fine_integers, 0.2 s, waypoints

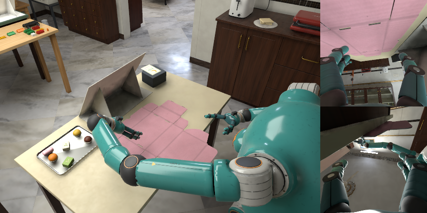R 347 -220 43, 36 91 20, -93 36 7, 120, tips 0 -72 146, 12 66 147, -12 66 147. L 650 97 85, 0 -74 -68, 98 -14 15, 117, tips 0 70 146, 12 -64 147, -12 -64 147. Base. Camera 49 659 897, 46 -61 -64, -80 -60 1
34734,-22011,4280,-7679,12307,10514,12046,0,-7155,14557,1152,6601,14682,-1151,6601,14682,65038,9652,8539,18744,15242,-6691,11729,0,6991,14583,1152,-6448,14681,-1151,-6447,14681,0,0,0

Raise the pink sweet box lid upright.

34736,-22027,4285,-7679,12313,10512,11173,0,-6759,14560,1151,6143,14682,-1152,6143,14682,66376,8327,5688,17232,16086,-7044,11000,0,6592,14582,1151,-6081,14670,-1152,-6081,14670,-7,-14,0
